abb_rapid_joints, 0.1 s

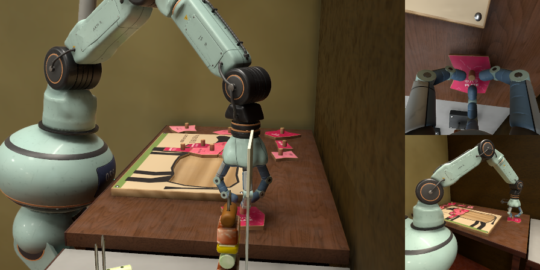R joints 33 43 82 5 48 -17, 470 -325 31, 0 0 -100, 94 -33 0, 27, tips 0 -21 132, 19 11 132, -19 11 132. Torso joints 277. Base. Camera 524 -1312 424, -14 96 -24, 99 14 0
MoveAbsJ [33.5,43.3,82.1,5.4,48.3,-17.4], vmax, fine, tool0;
g_MoveTo 26.8;
Set_thumb [0.0,-21.2,132.1];
Set_index [18.5,10.9,132.5];
Set_middle [-18.6,10.6,132.3];
Set_torso [276.7];
Set_base [0.0,0.0,0.0];

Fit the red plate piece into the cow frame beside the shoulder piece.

MoveAbsJ [33.5,44.3,82.0,5.5,47.3,-17.5], vmax, fine, tool0;
g_MoveTo 27.1;
Set_index [19.0,11.0,132.6];
Set_middle [-18.6,11.2,132.3];
